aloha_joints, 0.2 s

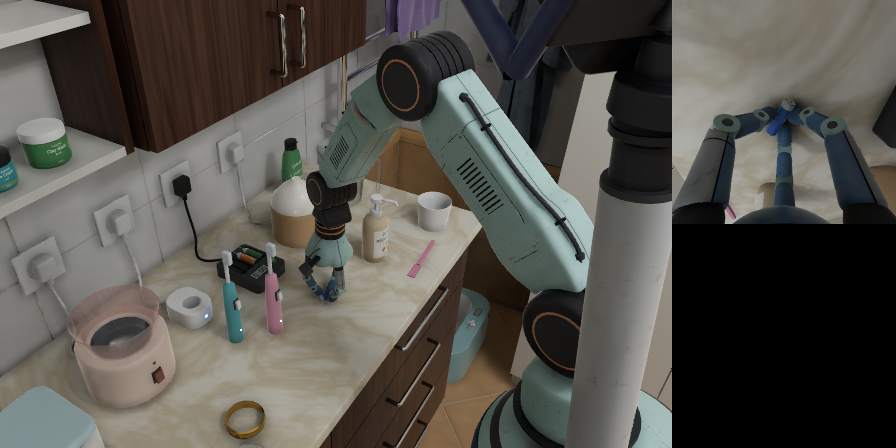R joints 18 38 103 9 31 2, 465 -146 17, 3 3 -100, 89 -45 1, 16, tips 0 -18 147, 12 7 147, -13 8 147. Torso joints 281. Camera -40 613 814, 44 -69 -57, -84 -54 0
[0.309, 0.667, 1.798, 0.151, 0.539, 0.036, 0.11, 0.000, -0.018, 0.147, 0.012, 0.007, 0.147, -0.013, 0.008, 0.147, 0.281]

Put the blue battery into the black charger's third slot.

[0.309, 0.668, 1.798, 0.151, 0.538, 0.036, 0.06, 0.000, -0.019, 0.147, 0.008, 0.005, 0.147, -0.009, 0.005, 0.147, 0.281]
